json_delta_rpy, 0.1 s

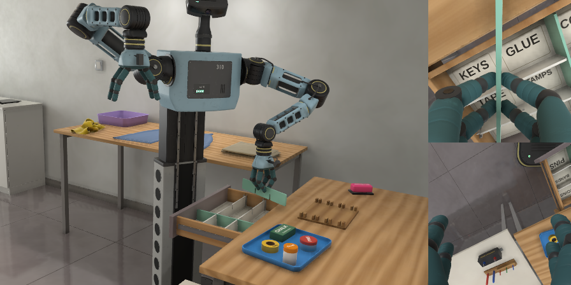R 358 -404 1253, 0 0 -100, 0 100 0, 112, tips 19 -66 131, 19 66 131, -19 66 131, -19 -66 131. L 289 158 871, 5 2 -100, 2 -100 -2, 0, tips 19 7 131, 19 -8 131, -19 -8 130, -19 7 130. Base. Camera 1585 -885 1411, -83 52 -22, 52 85 5

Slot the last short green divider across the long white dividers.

{"left": {"position": {"x": -11.1, "y": -6.5, "z": -2.8}, "rotation": {"roll": -0.1, "pitch": -0.2, "yaw": 4.0}}}
